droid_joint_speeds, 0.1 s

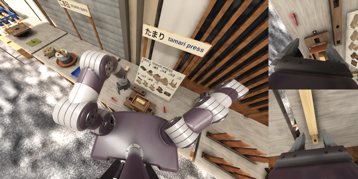R joints 49 71 5 66 -3 41 -22, 381 -565 70, -6 3 -100, 42 91 0, 58. L joints -9 -2 65 90 0 27 -135, 362 137 182, -1 0 -100, 58 -81 0, 94. Torso joints 808. Base. Camera 7 6 866, 48 6 -88, 13 -99 0

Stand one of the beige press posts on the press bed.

[-0.01, 0.34, -0.03, -0.29, -0.02, 0.05, 0.02, 0.38, 0.00, 0.00, 0.00, 0.00, 0.00, 0.00, 0.00, 0.00, 0.001, 0.000, 0.000, 0.00]
